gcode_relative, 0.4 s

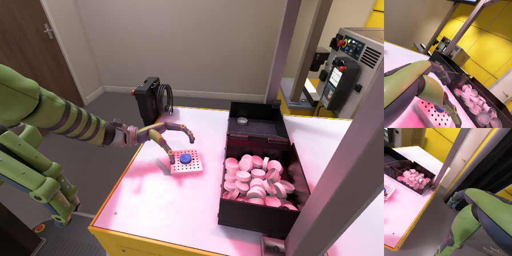R 568 -74 278, 0 0 -100, 100 0 0, 118, tips 15 -28 141, 23 110 144, 6 110 144. L 668 262 68, 89 -33 -31, -38 -91 -13, 86, tips 15 13 142, 23 -88 144, 6 -88 144. Camera 803 -155 468, -19 78 -59, 98 21 -4

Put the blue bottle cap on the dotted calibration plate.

T1 G91 G1 X0.0 Y0.1 Z0.0
T2 G91 G1 X-32.3 Y0.0 Z55.6 A0.0 B0.0 C0.0 S80.5
T2 M100 (thumb) 0.1 -1.2 0.5
